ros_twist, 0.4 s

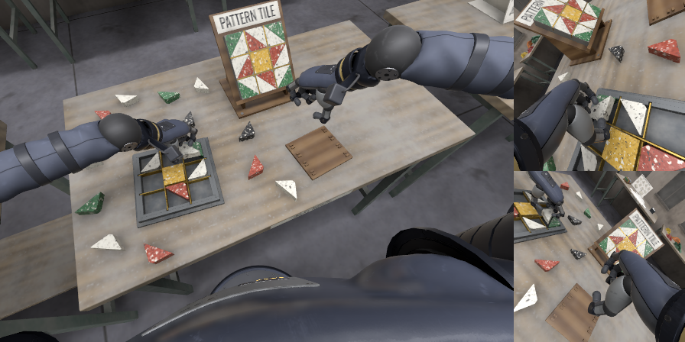R 460 -220 191, 0 0 -100, 87 50 0, 24, tips 16 20 106, 17 74 107, 6 44 74, -10 40 66, -22 39 60. L 519 88 51, 0 0 -100, -74 67 0, 18, tips 17 -24 107, 17 -68 108, 6 -45 63, -10 -43 56, -22 -42 51. Base. Camera 113 -16 611, 47 -12 -88, -24 -97 0

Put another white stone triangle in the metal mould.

right_twist: {linear: {x: 0.000, y: 0.000, z: 0.000}, angular: {x: 0.00, y: 0.00, z: 0.00}}
right_gripper: {position: 0.024}
right_thumb: {thumb_x: 0.000, thumb_y: 0.000, thumb_z: 0.000}
right_index: {index_x: 0.000, index_y: 0.000, index_z: 0.000}
right_middle: {middle_x: 0.000, middle_y: 0.000, middle_z: 0.000}
right_ring: {ring_x: 0.000, ring_y: 0.000, ring_z: 0.000}
right_little: {little_x: 0.000, little_y: 0.000, little_z: 0.000}
left_twist: {linear: {x: -0.002, y: -0.003, z: -0.022}, angular: {x: -0.05, y: 0.06, z: 0.02}}
left_gripper: {position: 0.003}
left_thumb: {thumb_x: 0.000, thumb_y: 0.000, thumb_z: 0.000}
left_index: {index_x: 0.000, index_y: 0.000, index_z: 0.000}
left_middle: {middle_x: 0.000, middle_y: 0.000, middle_z: 0.000}
left_ring: {ring_x: 0.000, ring_y: 0.000, ring_z: 0.000}
left_little: {little_x: 0.000, little_y: 0.000, little_z: 0.000}
cmd_vel: {linear: {x: 0.000, y: 0.000}, angular: {z: 0.000}}
